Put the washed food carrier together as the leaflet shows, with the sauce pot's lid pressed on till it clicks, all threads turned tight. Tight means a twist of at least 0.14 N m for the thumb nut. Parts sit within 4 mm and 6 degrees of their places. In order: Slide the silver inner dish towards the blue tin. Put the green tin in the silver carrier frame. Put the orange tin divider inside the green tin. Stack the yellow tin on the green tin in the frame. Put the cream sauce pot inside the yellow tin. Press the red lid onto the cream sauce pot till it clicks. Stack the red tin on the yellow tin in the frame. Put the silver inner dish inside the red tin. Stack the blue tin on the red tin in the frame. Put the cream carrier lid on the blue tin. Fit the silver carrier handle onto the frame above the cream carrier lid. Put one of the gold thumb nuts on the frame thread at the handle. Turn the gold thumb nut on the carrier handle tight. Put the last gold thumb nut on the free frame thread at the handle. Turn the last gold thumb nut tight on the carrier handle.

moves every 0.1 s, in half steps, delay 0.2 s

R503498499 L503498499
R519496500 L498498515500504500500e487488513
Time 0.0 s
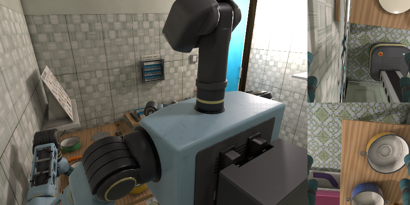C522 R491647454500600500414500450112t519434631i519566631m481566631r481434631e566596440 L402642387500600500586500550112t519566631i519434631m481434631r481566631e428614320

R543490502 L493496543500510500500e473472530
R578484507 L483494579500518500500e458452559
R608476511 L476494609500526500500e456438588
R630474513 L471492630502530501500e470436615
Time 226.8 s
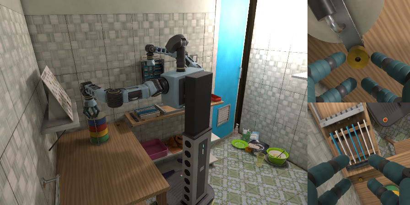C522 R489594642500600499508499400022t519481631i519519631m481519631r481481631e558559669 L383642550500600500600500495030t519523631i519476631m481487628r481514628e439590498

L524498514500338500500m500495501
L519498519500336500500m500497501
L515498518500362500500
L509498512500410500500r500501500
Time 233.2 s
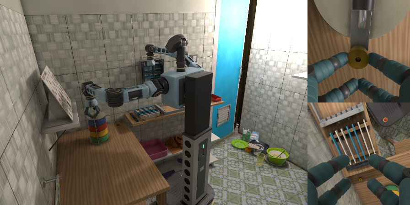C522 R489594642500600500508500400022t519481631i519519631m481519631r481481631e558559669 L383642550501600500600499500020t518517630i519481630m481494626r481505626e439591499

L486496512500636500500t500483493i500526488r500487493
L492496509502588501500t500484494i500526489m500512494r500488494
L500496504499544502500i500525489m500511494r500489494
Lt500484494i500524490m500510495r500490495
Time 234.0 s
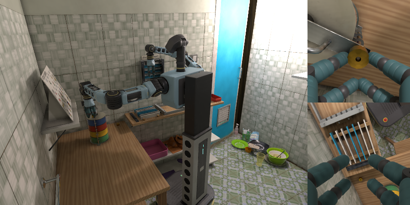C522 R489594642500600499508499400022t519481631i519519631m481519631r481481631e559559670 L379642552500600500558500419020t519518630i519481631m481494627r481505627e437595502

L504496500500494500500t500496499i500506498m500502499r500498499
L505496499500482500500t500501500i500499500m500499500r500501500
L511498493500440500500t500503500i500497500m500497500r500503500
L518498490500396500500t500504500i500496500m500496500r500504500
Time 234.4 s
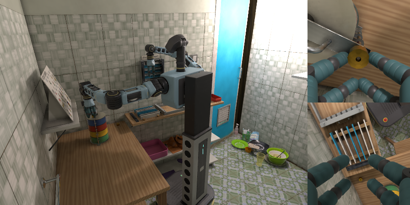C522 R489594642500600499508499400022t519481631i519519631m481519631r481481631e559559670 L379642552500600500561500421023t519519631i519480631m481493627r481506627e437595502

L523498488500362500500
L527498490502346501500t500501500m500495501r500505501
L528500496502340501500i500501500m500492502r500509502
L529498501502338501500i500501500m500491503r500511503
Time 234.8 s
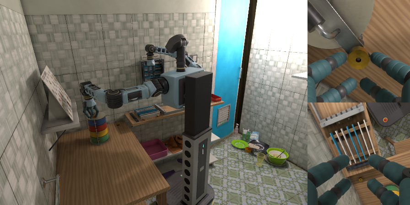C522 R489594642500600499508499400022t519481631i519519631m481519631r481481631e559559669 L381642550500600500596500473030t519522631i519477631m481489627r481510627e439591499

L528498508500336500500t500501500m500491503r500509503
L527498514500336500500r500507502
L522498518500338500500
L518498520500346500500m500498501
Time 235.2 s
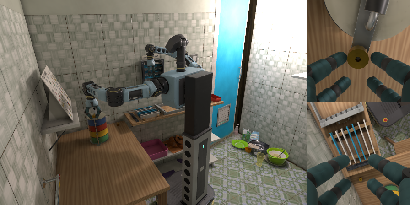C522 R489594642500600499508499400022t519481631i519519631m481519631r481481631e558559669 L385642551499600500587501549029t519523631i519477631m481480630r481520630e440589497

L512498514500388500500i500499500
L508498510500434500500
Lm500499500
hold
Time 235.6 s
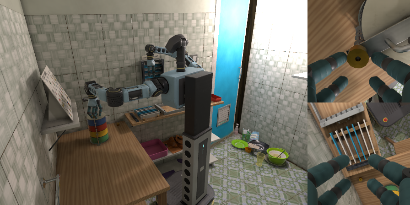C522 R489594642500600499508499400022t519481631i519519631m481519631r481481631e558559669 L387642554500600499526501597030t519523631i519477631m481477631r481522631e439590498

hold
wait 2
L503498499502502501500t500496500i500504500m500505500r500496500
hold
L504498498500508500500t500496500i500504500m500505500r500496500
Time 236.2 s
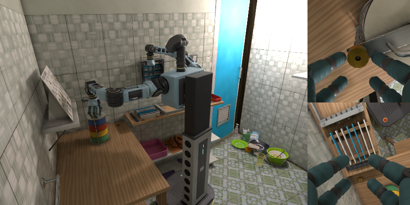C522 R489594642500600499508499400022t519481631i519519631m481519631r481481631e558559669 L387642554500600500522500597029t519523631i519477631m481477631r481522631e439590498

L503498495500520500500t499500500i500501500m500501500r500500501
L500498488500560500500t500492497i500514495m500513495r500487495
L494498483500604500500t500481491i500531485m500529485r500471485
L489498479500638500500t500471484i500543472m500540472r500459472
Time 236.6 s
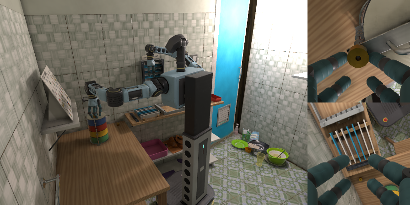C522 R489594642500600499508499400022t519481631i519519631m481519631r481481631e558559669 L387642553500600500533500594023t518519630i519480631m481483630r481517631e440589497

L485498482500654500500i500541473m500530478r500470478
L481498484500660500500t500473486i500541474m500526482r500474482
L478498489502662501500t500474487i500540475m500525483r500475483
L475496494502664501500t500475488i500539476m500524484r500476484
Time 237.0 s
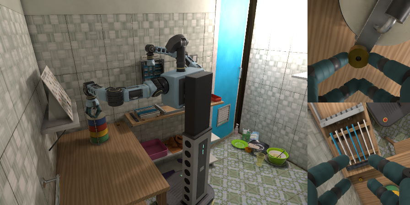C522 R489594642500600499508499400022t519481631i519519631m481519631r481481631e558559669 L385642550500600500590500543019t519517629i519482630m481495625r481505625e440589497

L476496502502664501500i500538477
L477496507500662500500t500476489i500537478m500523485r500477485
L481496512499654502500t500477489i500536479m500522486r500478486e482528526
L488496512499612502500t500477490i500535481m500521487r500479487e487520522
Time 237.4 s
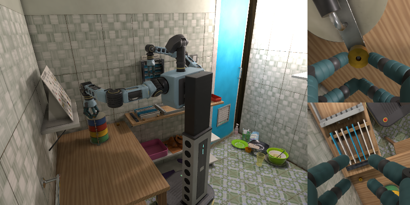C522 R489594642500600499508499400022t519481631i519519631m481519631r481481631e559559669 L380642550500600501590500456019t519517629i519482630m481495626r481505626e438592500

L496496507499566502500t500478490i500534481m500520487r500480487e492510514
Lt500478491i500533482m500519488r500481488e495506509
L503498499500508500500t500479491i500532483r500482489
Lm500518489
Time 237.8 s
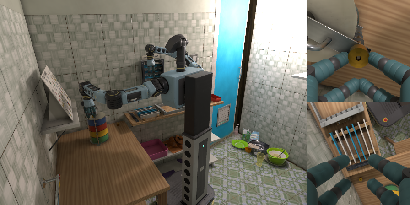C522 R489594642500600499508499400022t519481631i519519631m481519631r481481631e559559670 L378642552500600500560500420019t519517630i519482630m481495626r481505626e437594502

Lt499480492i500531484m500517490r500483490
L504496498500496500500t500490497i500516494m500509496r500491496
L504496498500492500500t501500500i500501500m500501500r500500499
L508498495500462500500t500502500i500498500m500498500r500502500
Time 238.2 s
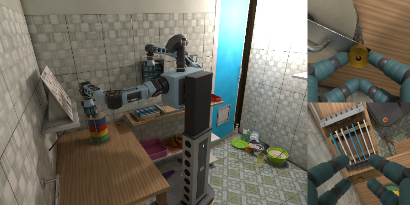C522 R489594642500600499508499400022t519481631i519519631m481519631r481481631e559559669 L378642552500600500558500419020t519518630i519481630m481495626r481506626e437594502

L515498490500418500500t500504500i500496500m500496500r500504500
L521498489500376500500r500502500
L527498490500352500500m500498500
L529498494500342500500t500499500i500501500m500492502r500507502
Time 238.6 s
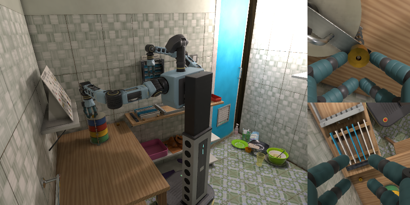C522 R489594642500600499508499400022t519481631i519519631m481519631r481481631e558559669 L379642551500600500577500436027t519521630i519478631m481492627r481509627e437594501

L531498500500338500500t500500501i500501500m500490503r500510503
L529498506500336500500i500500501m500489503r500511503
L526498511500336500500t500501500i500499500m500492502r500508502
L524498514500338500500i500499500m500495502r500505502
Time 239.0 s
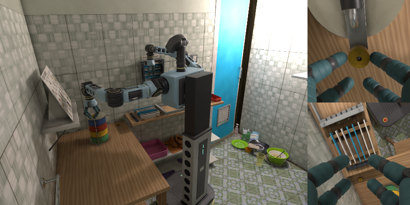C522 R489594642500600499508499400022t519481631i519519631m481519631r481481631e558559669 L384642550500600500596500528028t519522631i519478631m481483629r481517629e440589497

L519498519502338501500t499501500m500497501r500503501
L515498518502364501500m500498501r500502501
L509498512500412500500
L506498506500456500500
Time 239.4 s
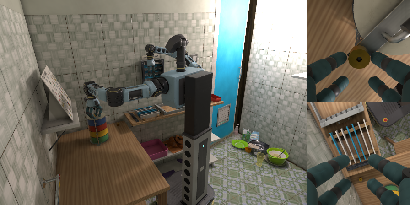C522 R489594642500600499508499400022t519481631i519519631m481519631r481481631e558559669 L387642553500600500541500591030t518523631i519477631m481478631r481522631e440589497

Lr500501500
hold
hold
hold
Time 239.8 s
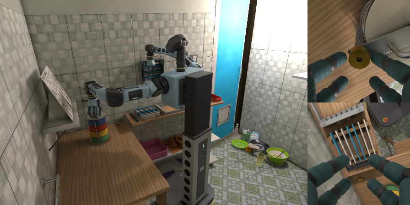C522 R489594642500600499508499400022t519481631i519519631m481519631r481481631e558559669 L387642554500600500522500598030t518523631i519477631m481477631r481523631e440590498

Lt500495500i500505500m500505500r500495500
L503498499500502500500
L503498499500508500500t500495500m500505500
L502498497500520500500t500495499i500507498m500508498r500493498
L499498490500560500500t500483493i500525489m500524489r500476489
L496498484500604500500t500474487i500539477m500536477r500464478
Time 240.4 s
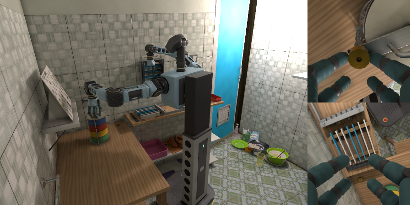C522 R489594642500600499508499400022t519481631i519519631m481519631r481481631e558559669 L387642554500600500524500597024t518520631i519480631m481482631r481518631e439590498

L490498482500638500500t500476488i500536479m500528482r500472483
L485496482500654500500t500480491i500531484m500516490r500484491
L480496486502660501500t500483492i500528486m500513492r500487493
L477498491502662501500t500484493i500526488m500511494r500489494
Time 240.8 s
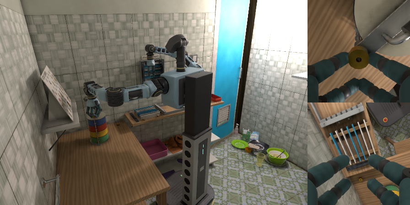C522 R489594642500600499508499400022t519481631i519519631m481519631r481481631e558559669 L386642552500600500571500570019t518518630i519482631m481495626r481505626e440589497

L476498497502662501500t500485494i500524489m500510495r500490495
L479496504499662502500
L480496509499664502500
L483496513500656500500
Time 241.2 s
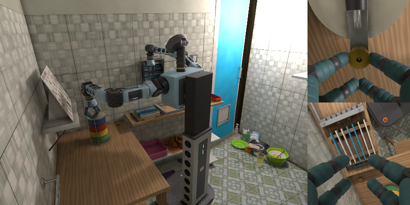C522 R489594642500600500508500400022t519481631i519519631m481519631r481481631e558559669 L382642550501600501599500489020t518518630i519482631m481495626r481506626e438592499

L490496513500614500500e486514520
Le494508513
hold
hold
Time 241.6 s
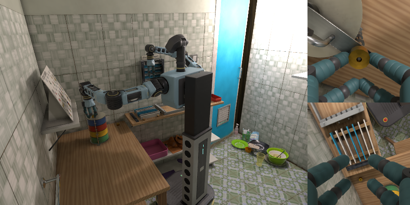C522 R489594642500600499508499400022t519481631i519519631m481519631r481481631e559559669 L379642552501600500563500423020t518518630i519482631m481495626r481506626e437595502

L504496500500502500500
hold
hold
hold
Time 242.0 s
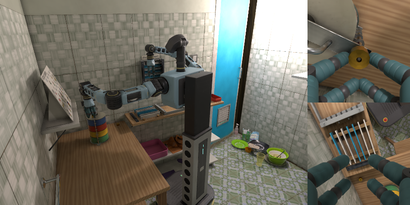C522 R489594642500600500508500400022t519481631i519519631m481519631r481481631e559559670 L379642552500600500558500419020t518518630i519482631m481495626r481506626e437595502

L504496500500494500500t500492498i500512496m500505498r500495498
L505496499500482500500t500501500i500501500m500499500r500499500
L510496495500442500500t500502500i500498500m500498500r500502500
L516498489500400500500t500504500i500496500m500496500r500504500
L522498487500368500500
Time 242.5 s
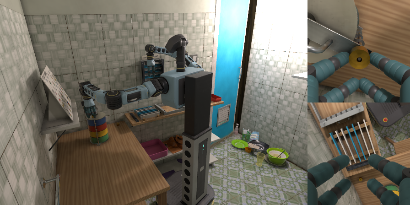C522 R489594642500600499508499400022t519481631i519519631m481519631r481481631e559559670 L379642552500600500566500425024t518521631i519481631m481493627r481507627e437594502

L525498489500354500500
L527498493500348500500t500499500m500492502r500508502
L529498499500346500500t500499500m500490503r500510503
L527498505500346500500m500489503r500510503
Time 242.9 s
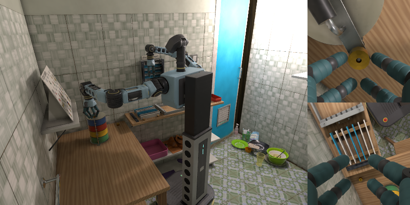C522 R489594642500600499508499400022t519481631i519519631m481519631r481481631e559559669 L382642550500600500600500490029t518523631i519478631m481489627r481511627e439591499

L526498511500346500500i500499500r500507502
L523498516500346500500t501501500m500495502r500505502
L519498516500354500500
L513498513500392500500
